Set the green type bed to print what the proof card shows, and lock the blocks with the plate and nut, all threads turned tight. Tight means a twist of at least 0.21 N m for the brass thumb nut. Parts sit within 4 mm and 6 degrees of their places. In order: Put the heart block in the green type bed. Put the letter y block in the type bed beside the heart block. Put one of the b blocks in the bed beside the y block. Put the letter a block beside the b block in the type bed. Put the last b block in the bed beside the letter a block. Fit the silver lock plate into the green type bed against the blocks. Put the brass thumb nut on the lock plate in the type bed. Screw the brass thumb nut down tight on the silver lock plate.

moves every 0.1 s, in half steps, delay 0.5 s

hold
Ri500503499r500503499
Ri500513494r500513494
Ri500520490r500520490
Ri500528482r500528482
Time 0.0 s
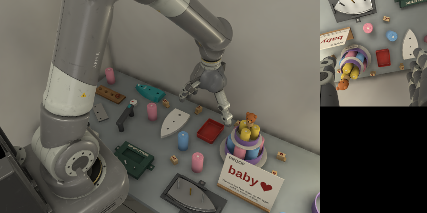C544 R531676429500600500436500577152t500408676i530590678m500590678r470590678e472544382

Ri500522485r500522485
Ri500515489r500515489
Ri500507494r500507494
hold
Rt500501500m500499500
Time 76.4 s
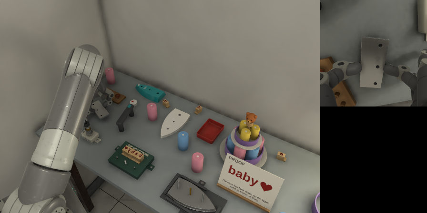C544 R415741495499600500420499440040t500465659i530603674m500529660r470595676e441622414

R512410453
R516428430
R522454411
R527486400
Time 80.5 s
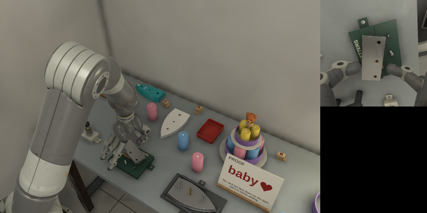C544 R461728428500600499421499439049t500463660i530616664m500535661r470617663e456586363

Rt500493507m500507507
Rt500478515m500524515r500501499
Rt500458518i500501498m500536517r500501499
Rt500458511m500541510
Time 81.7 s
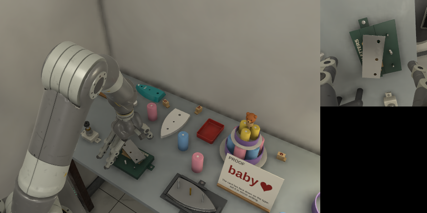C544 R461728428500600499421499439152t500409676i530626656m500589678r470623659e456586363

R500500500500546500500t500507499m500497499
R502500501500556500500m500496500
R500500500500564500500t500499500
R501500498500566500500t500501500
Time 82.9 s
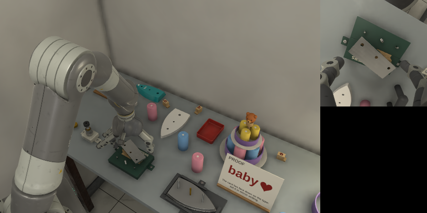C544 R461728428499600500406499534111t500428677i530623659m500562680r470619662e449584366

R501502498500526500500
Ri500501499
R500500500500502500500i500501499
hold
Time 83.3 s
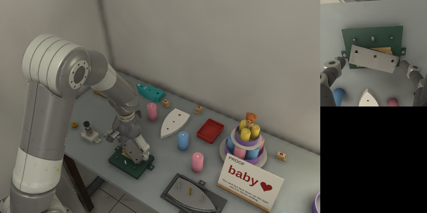C544 R461728428499600501431498572123t500425676i530622660m500571678r470622659e446583367

hold
R499510504500500500500
R498520506
R498524506
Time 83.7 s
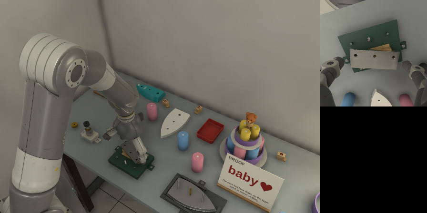C544 R461728428499600501440498580125t500425676i530623658m500573678r470625657e445583367

R499520502500502500500
R501514498
R501508498
R500504500
hold
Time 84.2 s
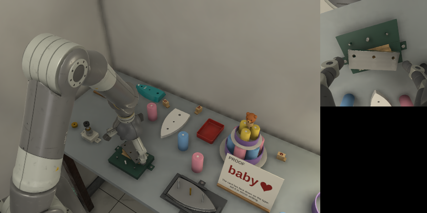C544 R461732429499600501440498580125t500425676i530623658m500573678r470625657e447585370

hold
Rt500505500m500496500
Rm500495500
Rt500505500m500495500
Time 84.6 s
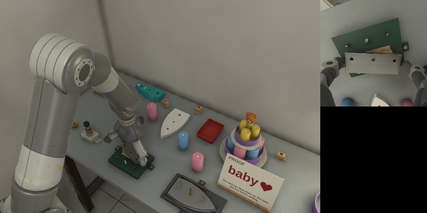C544 R461734429499600501441498580125t500425676i530623658m500573678r470625657e448586371

Rm500495500
Rt500498500m500495500
Rm500495500
Rt500502501i500501499m500494501r500499501
Rt500512502i500498501m500482501r500495504
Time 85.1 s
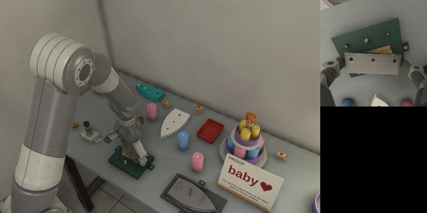C544 R461734429499600501441498580115t500429676i530623658m500567678r470625657e448586371

Rt500520501i500495505m500471499r500493506
Rt500522501i500492506m500468498r500493506
Rt500523500i500492506m500466497r500492506
Ri500492506r500492506
Ri500492505r500492506
R500496500i500493504r500492505
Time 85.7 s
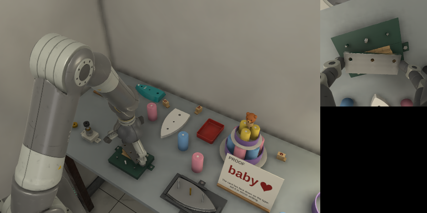C544 R461734429499600501440498580111t500429676i530619662m500563678r470621660e448586371

R500494500i500495503r500492505
R500492500i500493504r500493504
R500490500i500493504r500492504
hold
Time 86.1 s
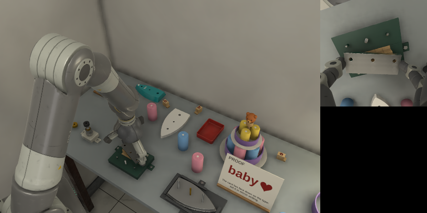C544 R461734429499600501440498580110t500431676i530608670m500563678r470611668e448586371

Rr500494503
R500496500i500498501r500494503
hold
R499496498500498500500
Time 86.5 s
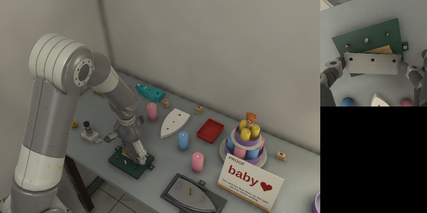C544 R461733429499600501440498580110t500431676i530602674m500563678r470603672e447585370

R495498494500494500500
R493498490500488500500
R489496482500480500500
R484496477500474500500
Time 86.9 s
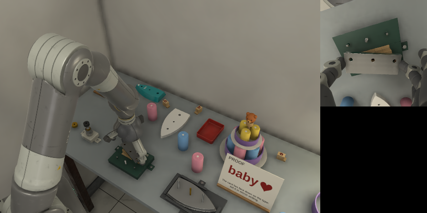C544 R461733429499600501440498580110t500430676i530598675m500563678r470595676e447585370

R483496474500470500500
R483496474501472498500
R485496479500478500500
R489496486500484500500
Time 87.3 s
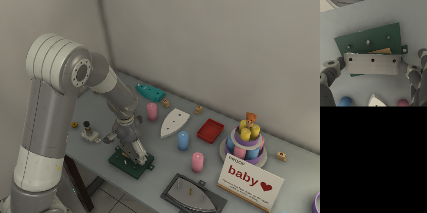C544 R459732427499600501433498574110t500430676i530598675m500563678r470595676e447584369

hold
R501498498
hold
hold
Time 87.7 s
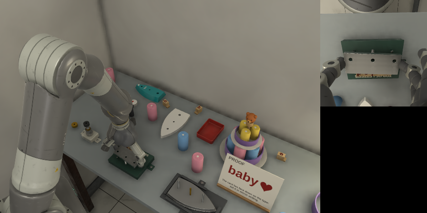C544 R455732421499600501419498558110t500430676i530598675m500563678r470595676e445582365

R500502500499500502500
R499504498499500504500
R501506498
R500504500
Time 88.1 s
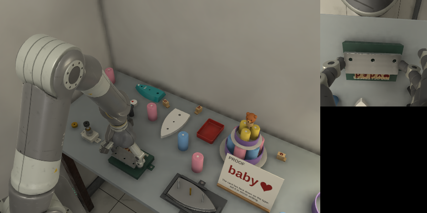C544 R455732421499600501418498557110t500430676i530598675m500563678r470595676e445582365

R498506499
R500506500
R500508500
R500512500
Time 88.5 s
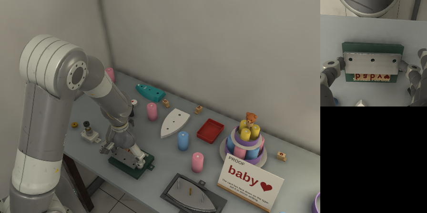C544 R455733421497600501418497557110t500430676i530598675m500563678r470595676e447583365

R499514498
R499514498
R499508498
R499504498
